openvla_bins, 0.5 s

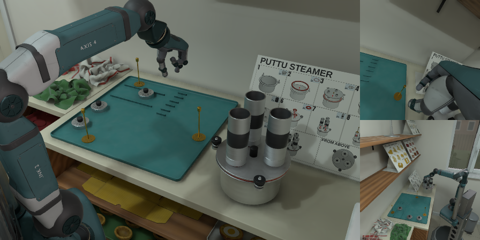R -24 -140 1065, -8 71 69, 83 -34 44, 13, tips 15 27 124, 15 66 125, 6 43 75. Base. Camera 781, -2 -83 -56

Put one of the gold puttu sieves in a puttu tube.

49 130 167 115 76 82 34 128 128 128 128 128 128 128 128 128 128 128 128
